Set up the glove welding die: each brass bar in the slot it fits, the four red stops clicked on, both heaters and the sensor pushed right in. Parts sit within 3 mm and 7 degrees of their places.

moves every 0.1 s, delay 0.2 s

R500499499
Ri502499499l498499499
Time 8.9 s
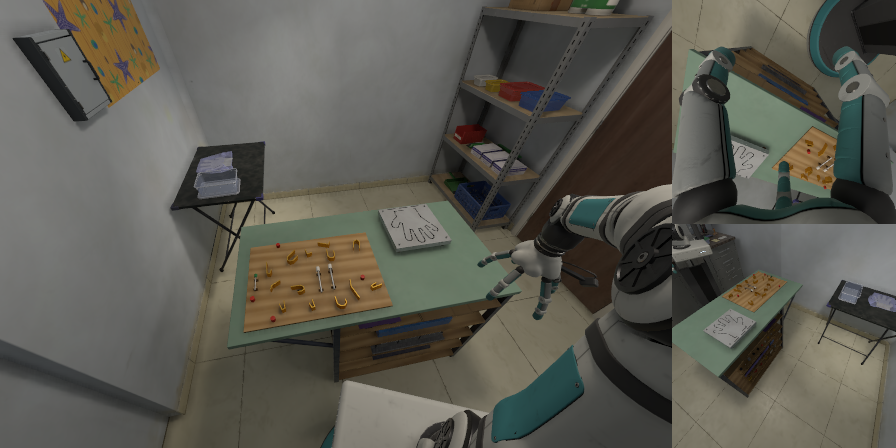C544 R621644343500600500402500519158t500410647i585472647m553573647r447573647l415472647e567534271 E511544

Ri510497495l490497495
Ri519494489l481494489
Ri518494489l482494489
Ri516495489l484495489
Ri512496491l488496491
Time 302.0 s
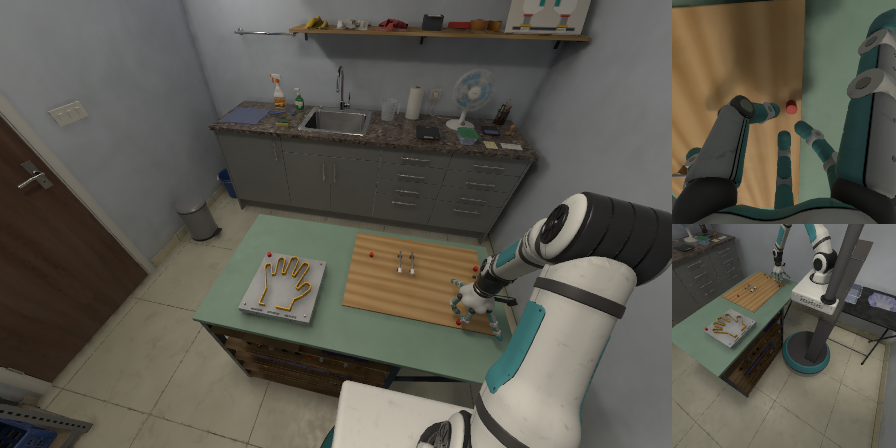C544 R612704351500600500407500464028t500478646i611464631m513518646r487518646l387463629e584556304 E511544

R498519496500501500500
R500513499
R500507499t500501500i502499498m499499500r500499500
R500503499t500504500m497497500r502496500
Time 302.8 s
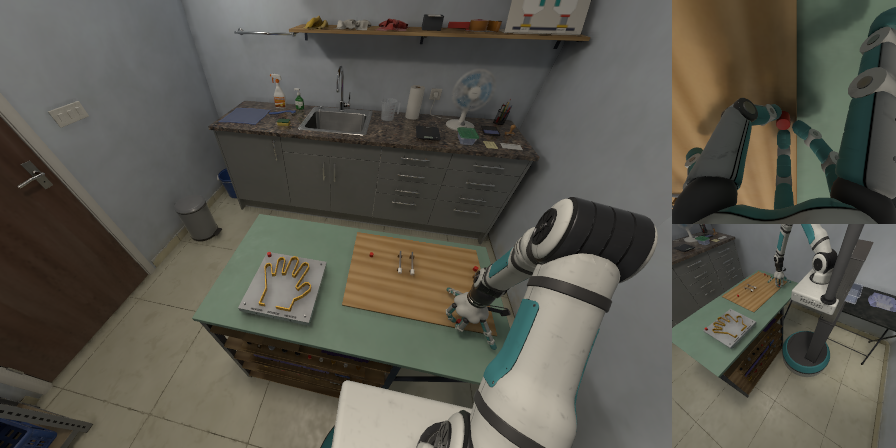C544 R611714349500600500406500465021t500481646i611464631m511515646r489515646l387463629e586561308 E511544

Rt500504500m497496500r503496500
Rt500501500m500499500r501499500
Rt500509495i500501500m495493495r506493495l501501501
Rt500519488i497501502m490486489r511486489l504502504
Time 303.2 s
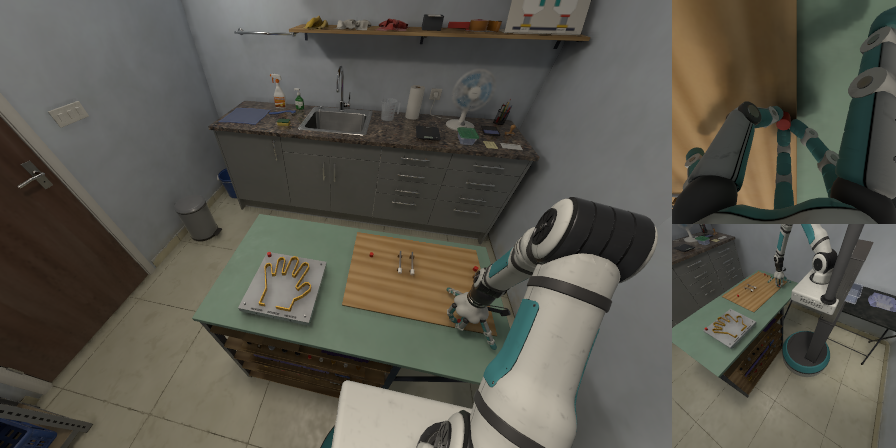C544 R611714349500600500406500465014t500484647i611464630m509512647r491512647l387463629e586561308 E511544

R500496500t500525482i494502505m486481484r514481484l506502505
R500490500i494502505l506502505
R499479499t500524483i496501503r513481485l506502505
R497471498500499500500i497501502l506502505
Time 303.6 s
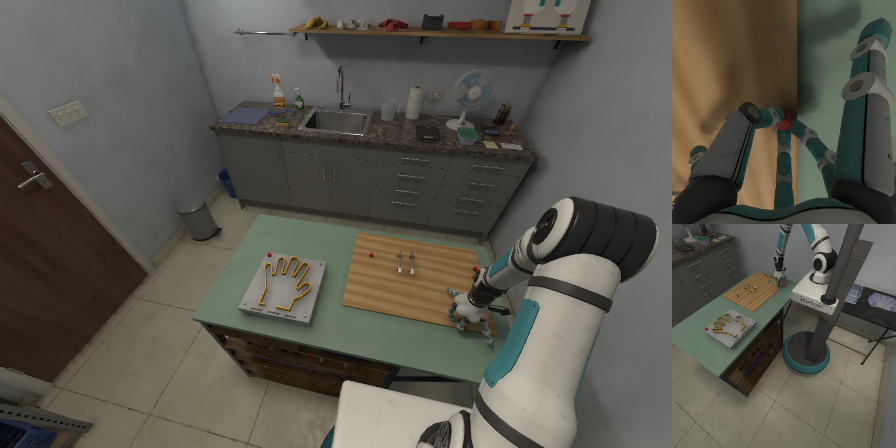C544 R611713349500600500406500465011t500486646i605466636m508511646r492511646l392465633e586561308 E511544

R489470499t500523484l506502505
R479474499500498500500l506502504
R463483499500496500500i502499499l503501502
R449493500500495500500
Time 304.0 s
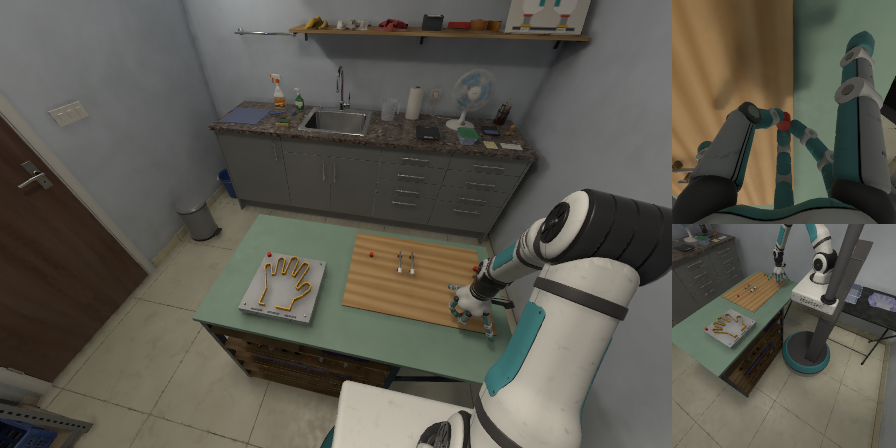C544 R607702349500600500407500464011t500486645i598468642m508511646r492511646l398467639e581554303 E511544

R441498500500494501500l503501502
R437499499500493501500
R436499499500493501500
R436499499500494501500
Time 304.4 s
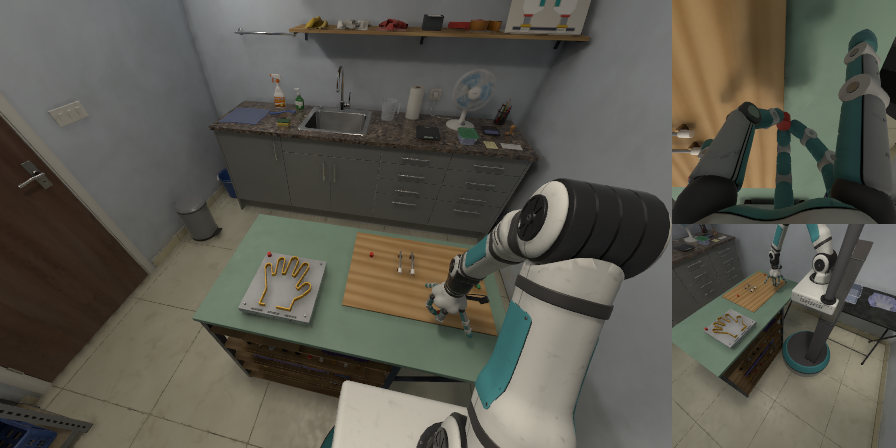C544 R585699349500600500410500456011t500486645i600468640m508511646r492511646l402468641e570548301 E511544

R436500499500494501500
R436500499500493501500
R436499500500493501500
R436499500500494501500
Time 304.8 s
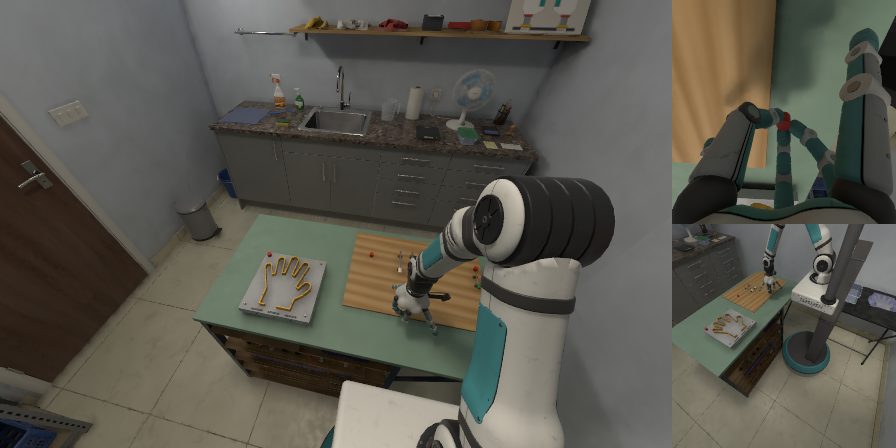C544 R556699349501600500415501447011t500486645i600467640m507511646r492511646l404469642e555546301 E511544

R436499500500494501500
R436499500500493501500
R436500499500493501500
R436500500500493501500
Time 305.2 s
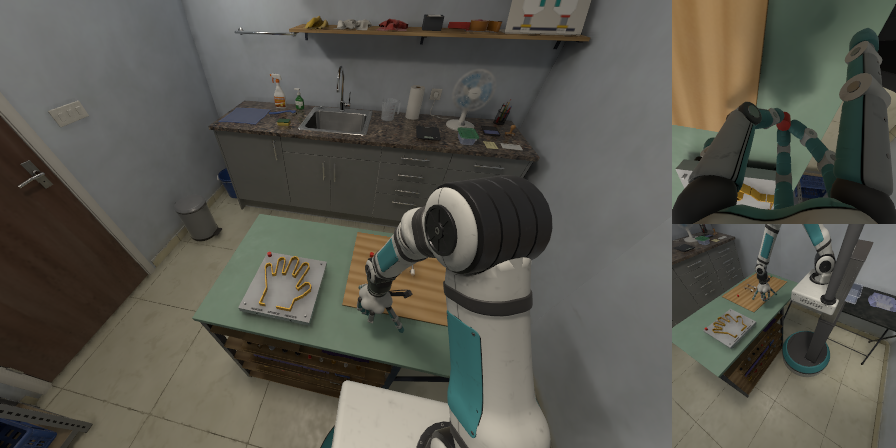C544 R527698349501600500421501439011t500486645i600467640m507511646r492511646l404469642e541546301 E511544

R438499500500494502500
R440499500500494502500
R445499500500494501500
R451499500500495501500i499500501r515481484
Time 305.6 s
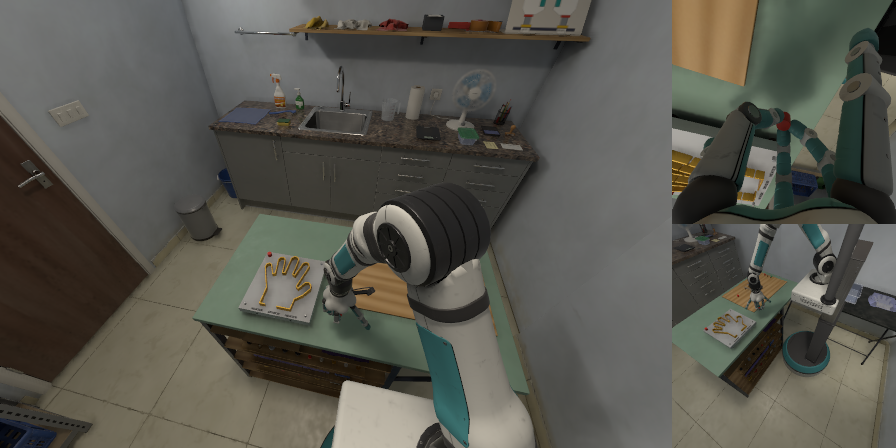C544 R499699349501600500428501431011t500486645i600467640m507511646r492511646l404469642e527550300 E511544

R460499500500496501500
R469499500500497501500
R478499499500498501500
R486499499500498501500
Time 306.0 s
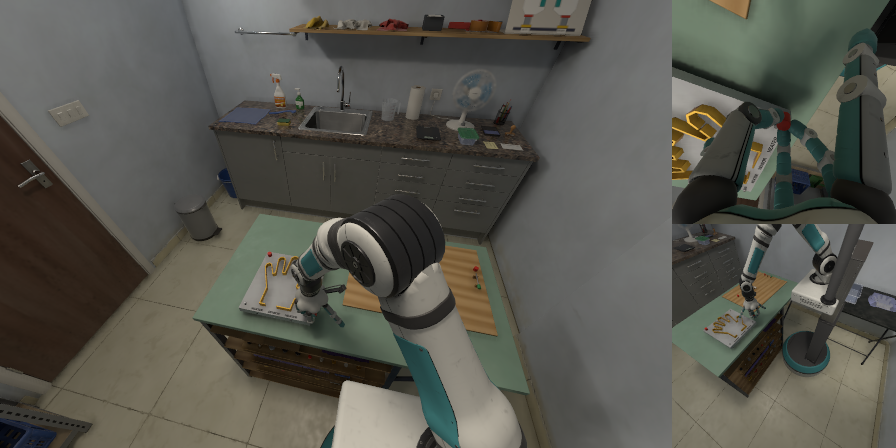C544 R479699349501600500433500426011t500486645i599468641m508511646r492511646l404469642e517554300 E511544

R493499499
R497499499
hold
hold
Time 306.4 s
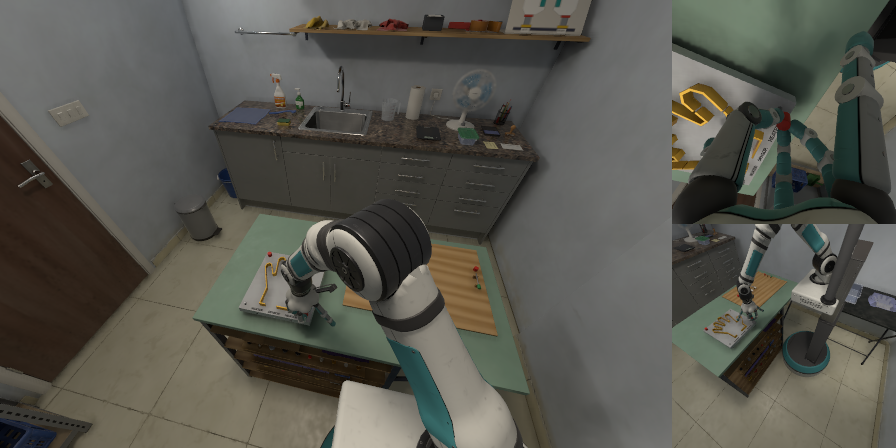C544 R473699349500600500434500424011t500486645i598468642m508511646r492511646l404469642e513556299 E511544

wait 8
R502498499
hold
R501499499
hold
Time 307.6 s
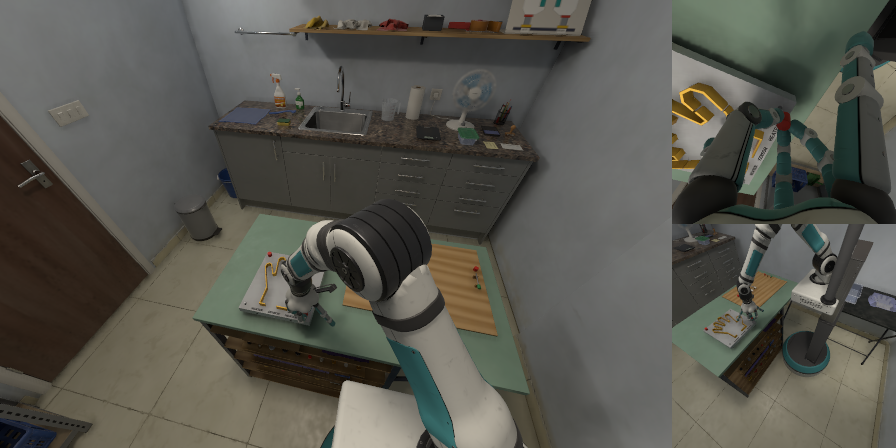C544 R473698349500600500434500424011t500486645i598468642m508511646r492511646l404469642e513556299 E511544

R500500500
R500502501502500498500
R500505503503500496500
R500503502502500497500
R500500500
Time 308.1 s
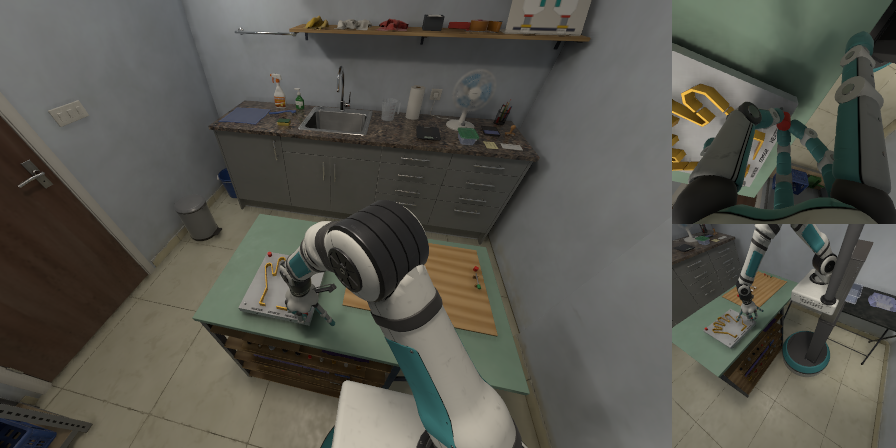C544 R473700350502600502435502424011t500486645i598468642m508511646r492511646l404469642e513556300 E511544

hold
hold
hold
R500500499501500499500
R499501499502500496500
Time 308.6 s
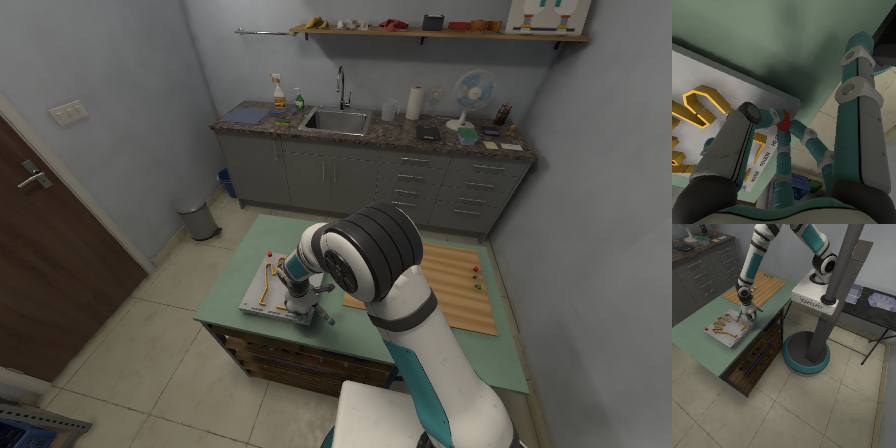C544 R473700350504600503435504425011t500486645i598468642m508511646r492511646l404469642e511557300 E511544

R499502498502500496500
R500502498
R501502499501500500500
R501503499
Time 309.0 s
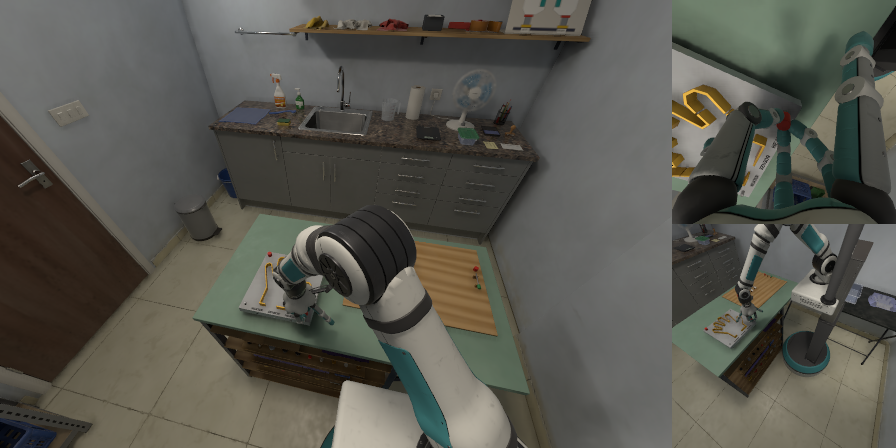C544 R473701350508600505435509425011t500486645i598468642m508511646r492511646l404469642e510558300 E511544

R501504499
R501504499
R501505499
R501507499
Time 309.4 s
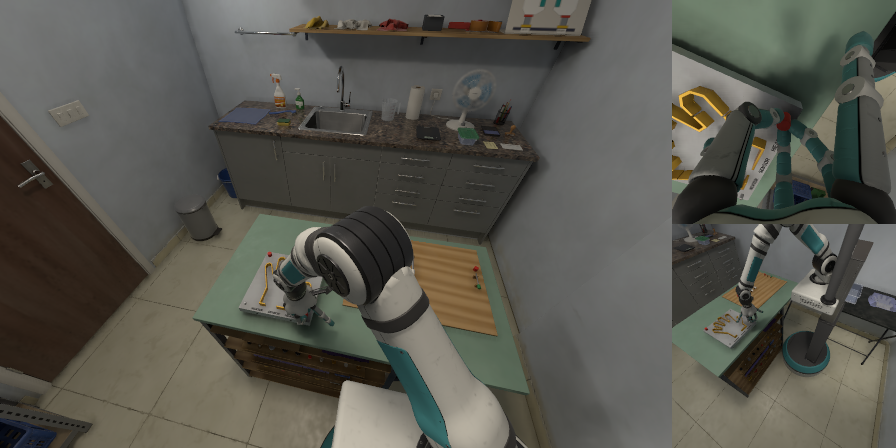C544 R473703350508600505435509425011t500486645i598468642m508511646r492511646l404469642e509559300 E511544

R501509499
R501511499i502500499r513482486
R501513499
R502514498
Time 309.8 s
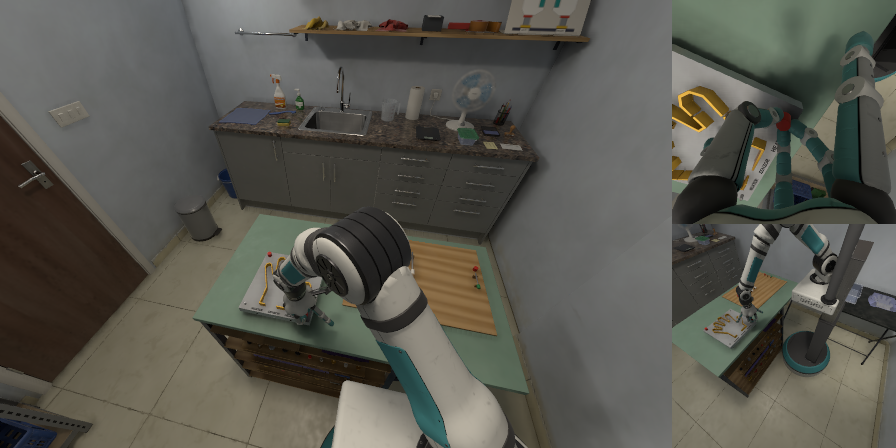C544 R472704351508600506435509425010t500485646i598468642m508510645r493509645l404469642e508560301 E511544

R502511498m486485488r513486489
R502509499
R502504499t500518488m488488490r513490490
R502502499
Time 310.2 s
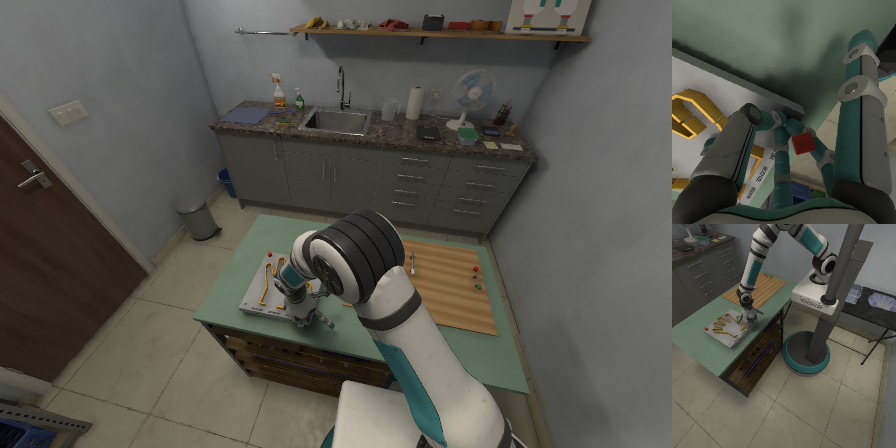C544 R472707350508600505435509425001t500490643i599468641m507506643r493504642l404469642e507562302 E511544

R502500499m487488489r514491489
R502498498
R502497498t500516488m485486487r514491489
Rt500511491m489487489r509491491
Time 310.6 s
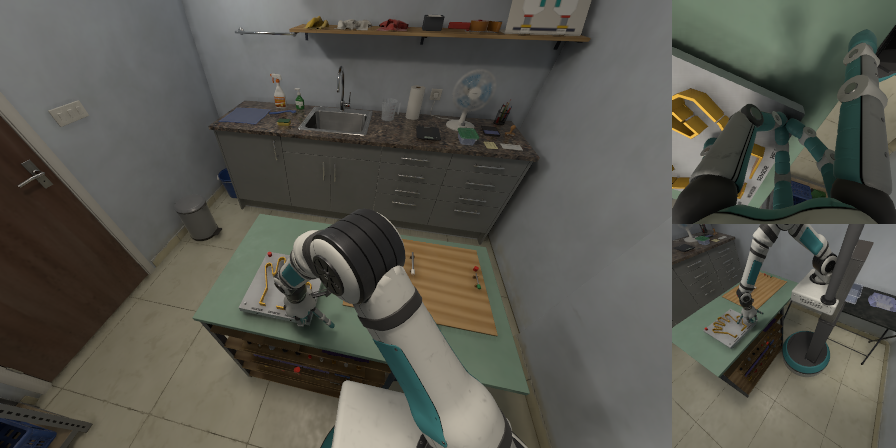C544 R472707351508600506435509425001t500492643i599468640m507507644r494504643l404469642e507562302 E511544

R502500499
Rt500510493m491489492r508492493
Rt500507495i502499499m493492494r506494495l499500499
Rt500503498i503499498m495495496r505497497l498499498
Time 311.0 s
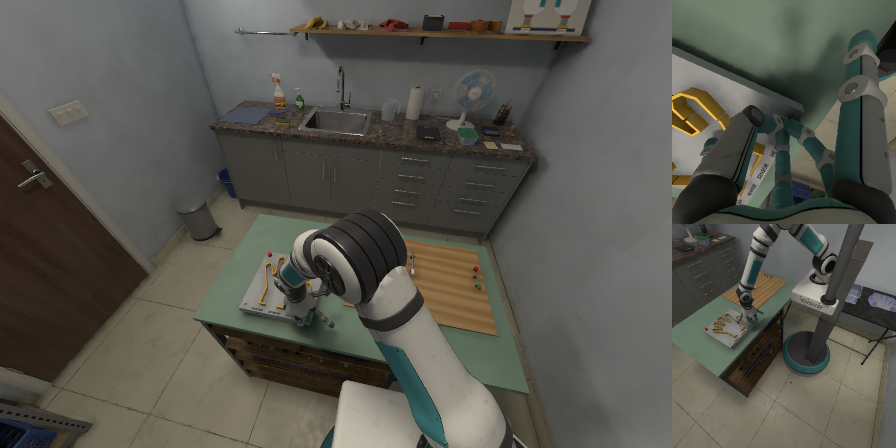C544 R472706350508600506435509425000t500495641i599468640m506506643r495504642l404469642e508561302 E511544

Rt500493504i513496489m500503502r500505503l484495487
Rt500495503i511496491m499502501r501503502l486496490
Ri508497493l491497493
Ri503499497m499500500l499500499
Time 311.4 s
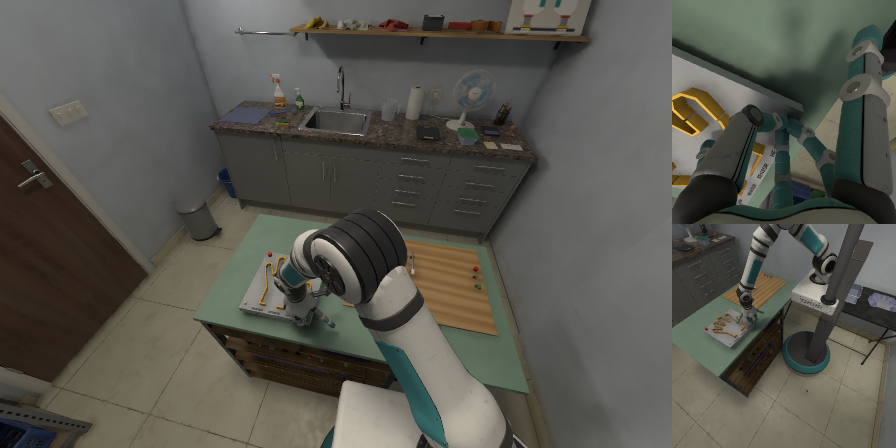C544 R473706350508600505435509425000t500492642i605466636m506506644r494506644l397466637e508561302 E511544

hold
Ri498501501l502500501
Ri497501502l501500501
R501497499l501500501
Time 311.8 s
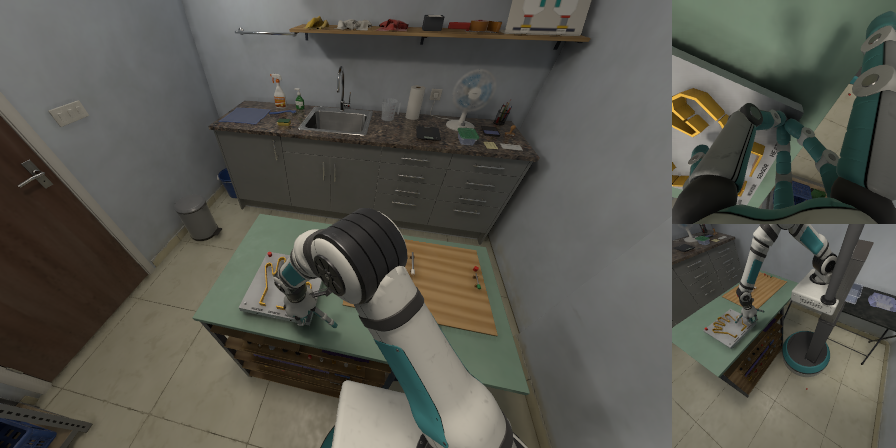C544 R473706350508600505435509425003t500490644i609464632m506507644r494507645l392465633e508561302 E511544

R501494499
R501495499t500498501i501500500m501502501r500501500l499500500
R502497499t500494502i503499498m504506502r497505501l497499497
Rt500491502i505498496m506509502r495508501l495498495
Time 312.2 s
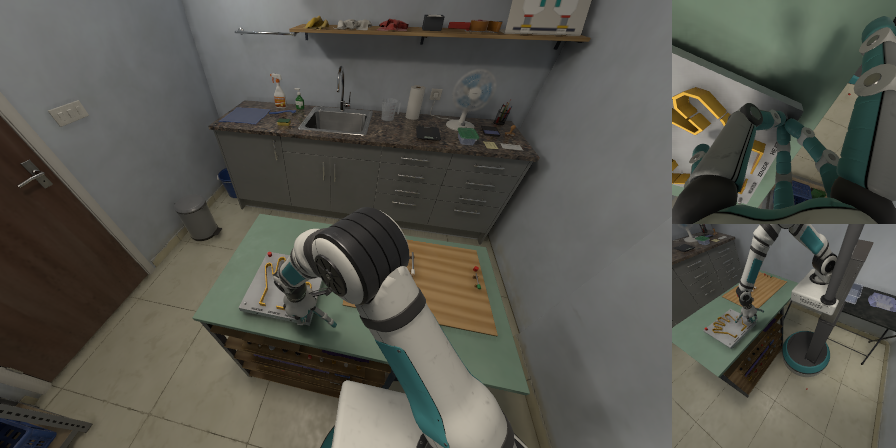C544 R473705350508600505435509425003t500490644i607465634m506507644r494508645l393465634e508560301 E511544

Rt500492502i504498496r495508501l495498496
Rt500495501m503505501
hold
R500500499i501500499
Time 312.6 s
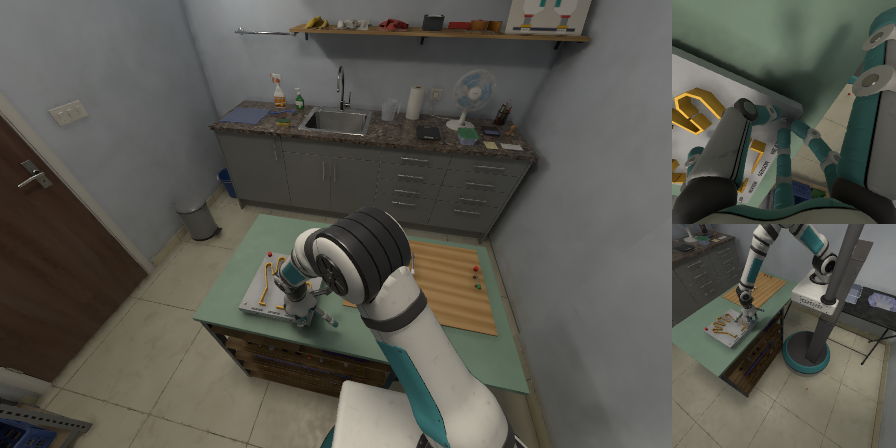C544 R473704350508600505435509425021t500481646i611464630m511515646r489515646l388463630e508560301 E511544

Rt500501500m499500500r500500501
R501500499t500505500m497497500r502497500
Rm497496500r503496500
Rt500505500m497496500r503495500
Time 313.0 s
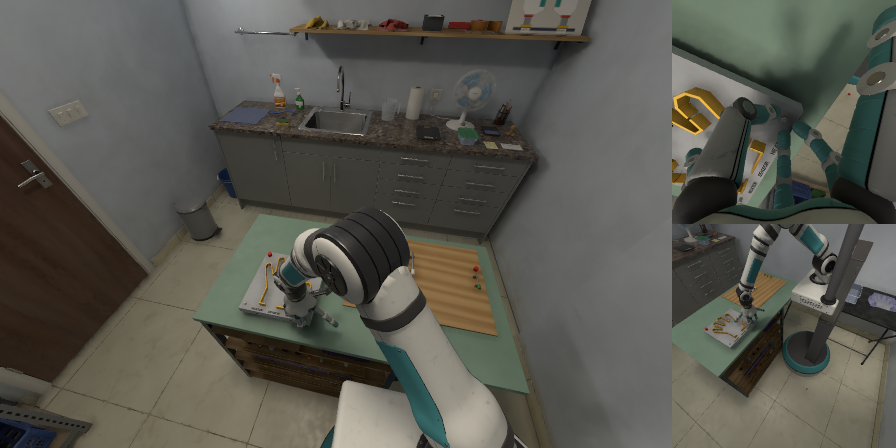C544 R473705350508600505435509425024t500480646i612463629m511516647r488517647l387463629e508560301 E511544

Rt500505500m497496500r503496500
Rt500505500m497496500r503496500
Rt500505500m497495500r503495500
Rt500505500m497495500r503495500
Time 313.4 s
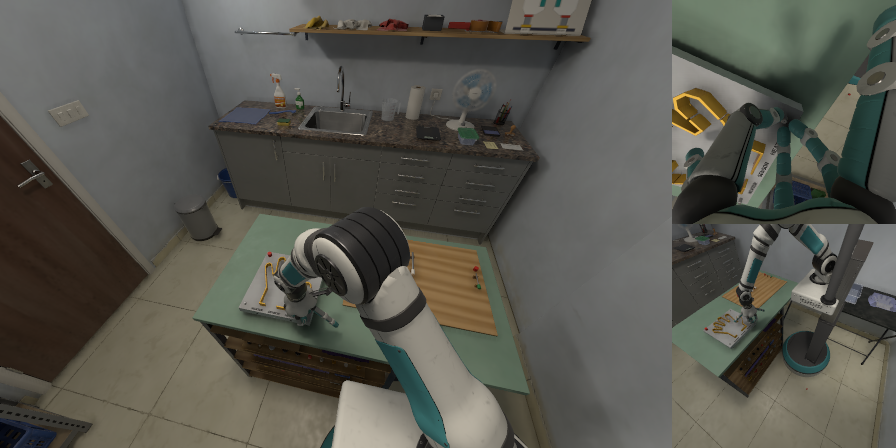C544 R473705350508600505435509425012t500487647i613463629m508511647r491512647l387463629e508560301 E511544

Rt500505500m496495500r504495499
Rt500505500m495494501r505494501
Rt500502498m495495499r505494500
Rt500504496i498501502m495495494r505495495l503501503
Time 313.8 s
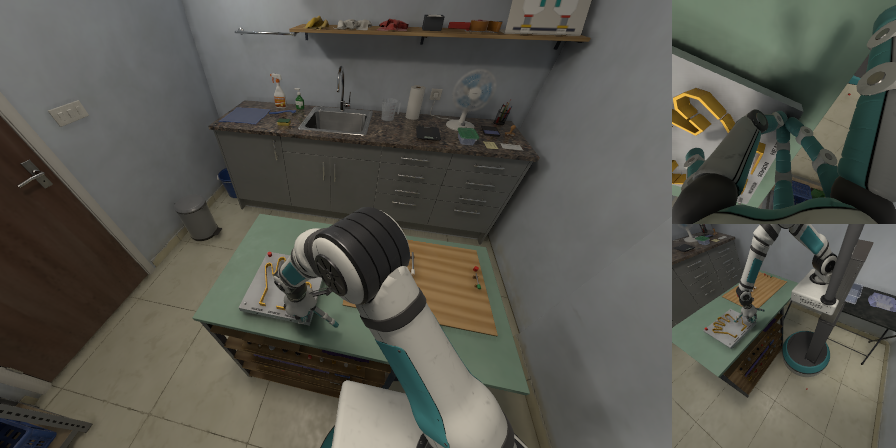C544 R473705350508600505435509425002t500493647i613463629m506507648r493508648l387463629e508560301 E511544

Ri496501504l504502504
hold
Rt500504498i496501504m496496496r505496496l502501502
Rt500504499i499501501l501500501
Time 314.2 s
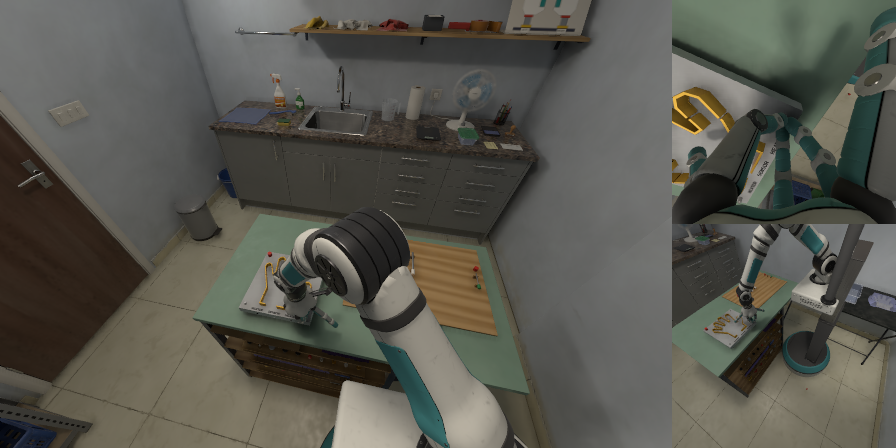C544 R473705350508600505435509425000t500494645i611464631m505506647r494506647l390464632e508560301 E511544

Rr505496497
hold
R501501499
R501504499i501499499
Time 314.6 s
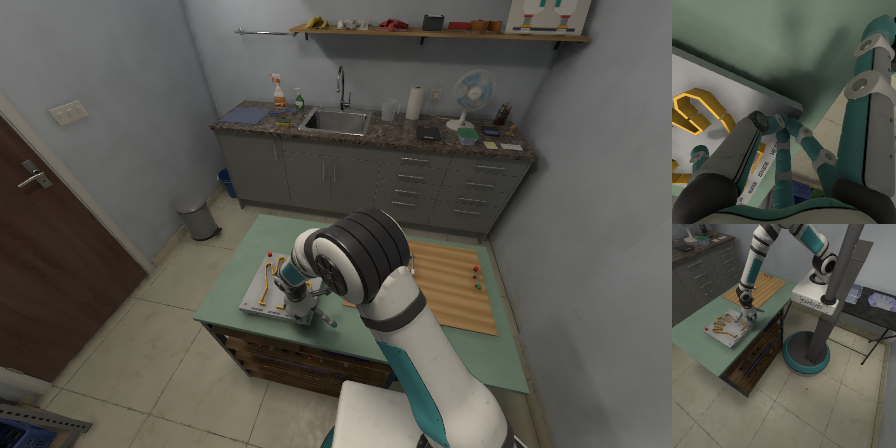C544 R473705350508600505435509425000t500496645i608465634m505507647r494506647l391465633e508560301 E511544

R501506499l501500501
R501507499
R501510499i501500499
R501512499
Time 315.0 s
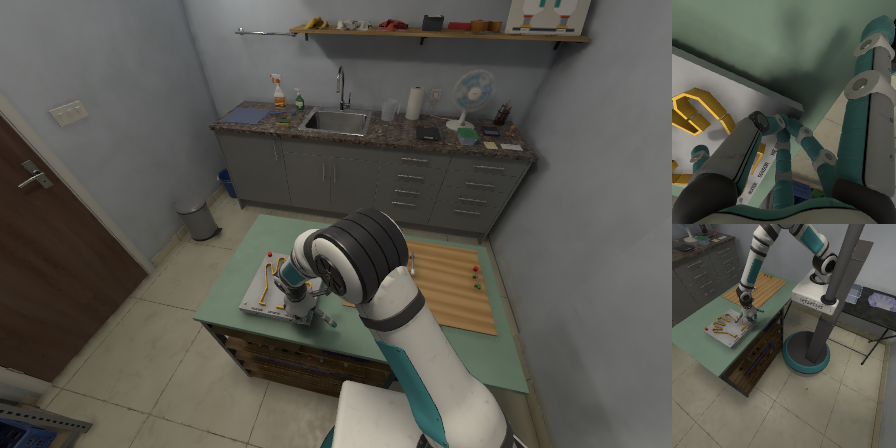C544 R472705351508600506435509425000t500496645i608465634m506507647r494507647l391465633e508561302 E511544

R501514498m495494497
R500500500l499500499
R501500500
Ri503499497
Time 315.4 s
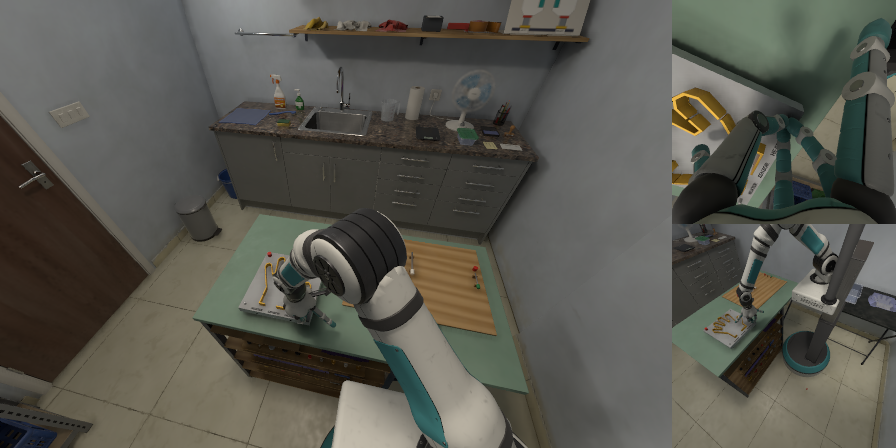C544 R472705351508600506435510425000t500496645i606466636m506507647r494507647l392465634e507561302 E511544

R502501499
hold
hold
R502499498
R502496498
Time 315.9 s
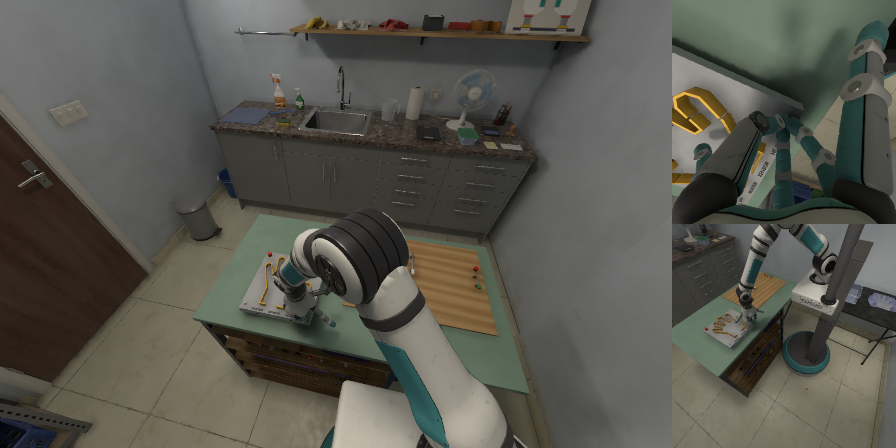C544 R472705351508600505435509425000t500496645i605466636m506506648r494507647l394465635e508561301 E511544

R501494499
R501493500r505495496
R501495499t500505497m494494495r506494495
Ri504499497m493493495l498499498
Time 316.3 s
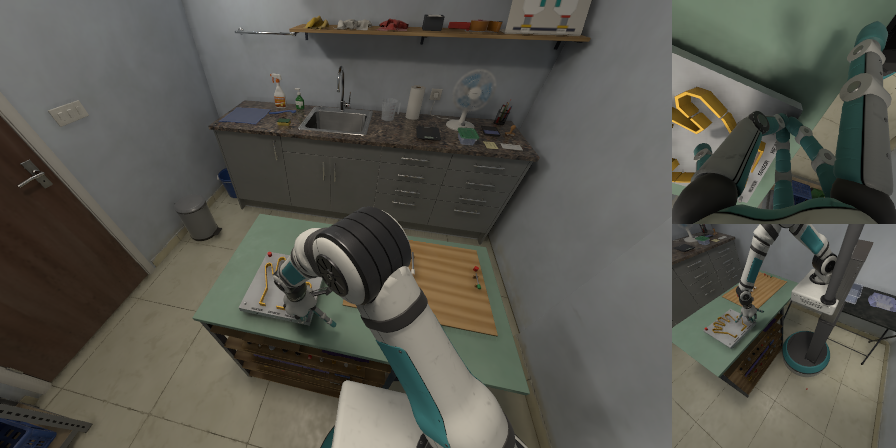C544 R473704350508600505435509425000t500495645i604466637m506506648r494506647l394465635e509560300 E511544

Rt500506496m493492494r507493495l499500499
Rt500507496i503499498r507493495
Rt500508495m492491493r508492494
Rt500502499i495501504m495496497r505497497l503501502
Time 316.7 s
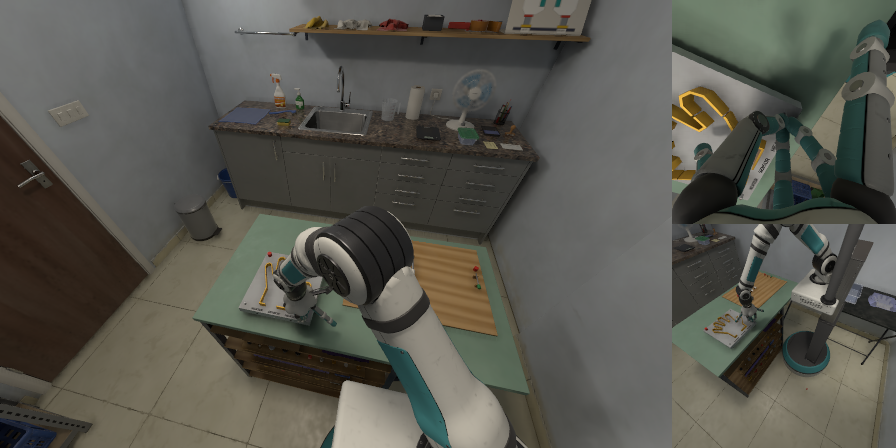C544 R473703350508600505435509425000t500496645i606466635m506506648r493506647l394466636e509559300 E511544

Rt500501500i497501502m496497498r504498498l501500500
R500498499t500500499i498500501l498499499
R500496499t500501499i501500499m496497497l495498496
R501492499
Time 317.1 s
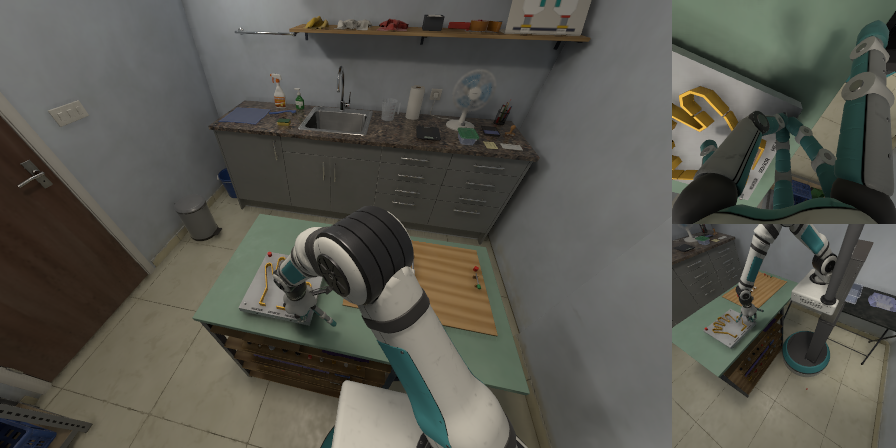C544 R473703350508600505435509425000t500495646i603466637m506506648r493506647l400468640e509559300 E511544

R501491499
R501494499l500500499
R501497499l501500501
Rl502501501
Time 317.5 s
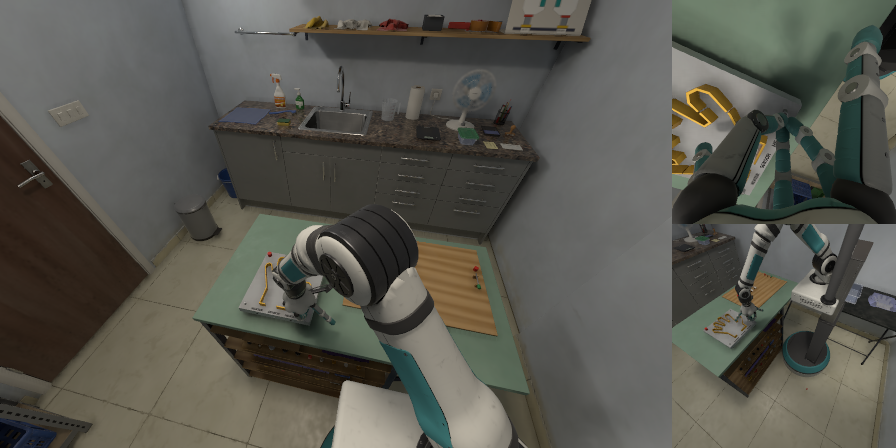C544 R473700350508600506435509425000t500494645i602467638m506506648r493506647l395466636e510558299 E511544

Rt500502499l503501502
Rl501500500
Ri504498497l501500501
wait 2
Rl501500500 E506501
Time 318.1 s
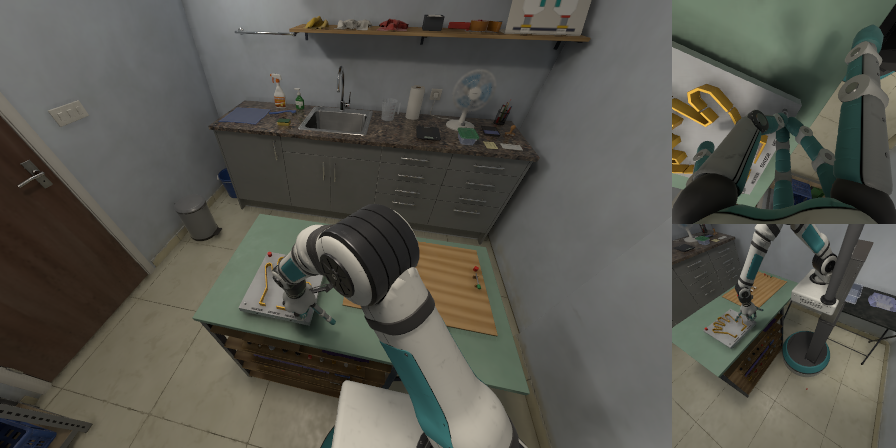C544 R473700350508600505435509425000t500495645i603467638m506506648r493506647l397466637e510557299 E511544

Rl499500499 E524503
Ri501500499l499500499 E552507
Rl500501500 E583511
Rl501500500 E612515
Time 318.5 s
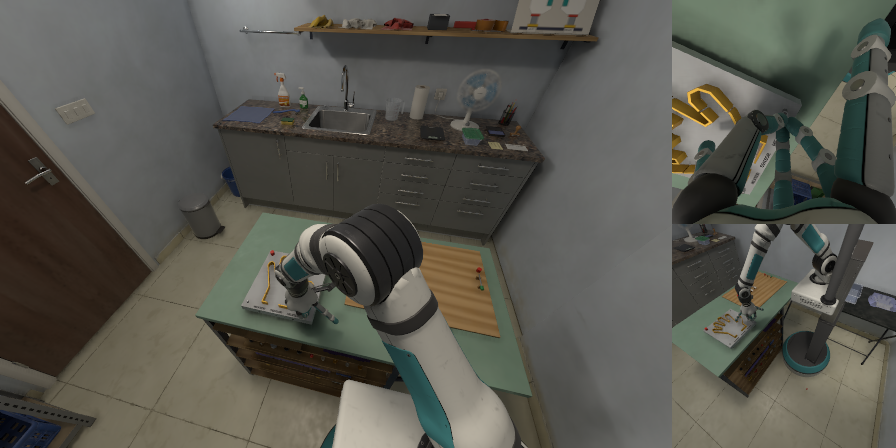C544 R476700351508600505433509427000t500495645i606465636m506506648r493506647l399467638e512557299 E513544

E635518
E651520
E658521
E656521
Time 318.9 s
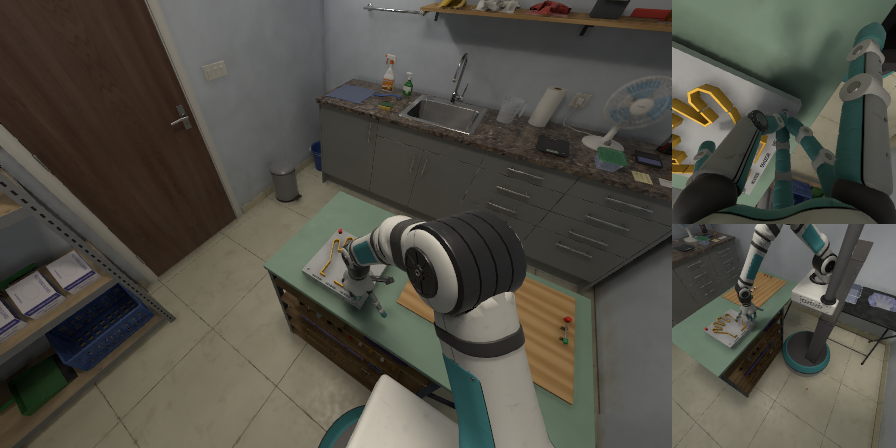C547 R530698351509600501408509462000t500495645i603466637m506506648r493506647l399467638e540556288 E538548

E646520
E629518
E604514
E572510
